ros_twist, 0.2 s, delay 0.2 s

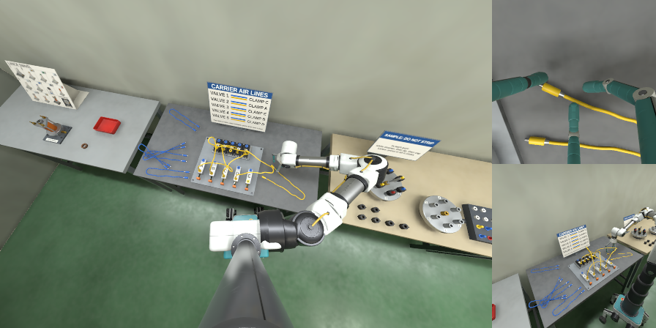R 429 -250 36, 3 2 -100, -81 -58 -3, 45, tips 0 -47 200, 17 10 199, -17 10 199. Base. Head -2 69. Camera 32 -12 1140, 36 -1 -93, -4 -100 0

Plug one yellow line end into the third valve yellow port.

twist: {linear: {x: 0.001, y: 0.001, z: 0.000}, angular: {x: 0.00, y: 0.00, z: 0.00}}
gripper: {position: 0.044}
thumb: {thumb_x: 0.000, thumb_y: 0.000, thumb_z: 0.000}
index: {index_x: 0.000, index_y: 0.000, index_z: 0.000}
middle: {middle_x: 0.000, middle_y: 0.000, middle_z: 0.000}
cmd_vel: {linear: {x: 0.000, y: 0.000}, angular: {z: 0.00}}
head: {pan: 0.00, tilt: 0.00}
